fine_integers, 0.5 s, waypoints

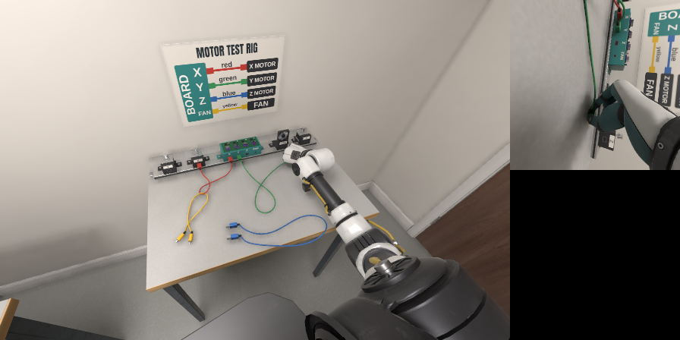R 562 -520 14, 44 -57 -70, 79 61 0, 1, tips 15 35 124, 16 57 125, 6 44 66, -10 40 58, -21 40 53. Base. Head -29 45. Camera 79 -45 631, 60 -35 -72, -49 -87 1
56180,-52030,1432,10498,21403,-4420,58,1517,3469,12420,1610,5663,12548,624,4391,6638,-965,3984,5849,-2132,4024,5291,0,0,0,-5123,7767

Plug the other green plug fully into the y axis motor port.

56436,-49434,4924,9810,21550,-5222,45,1723,5088,11912,1823,4165,11947,627,4500,6323,-967,4064,5692,-2145,4171,5122,-2,-4,0,-5125,7767
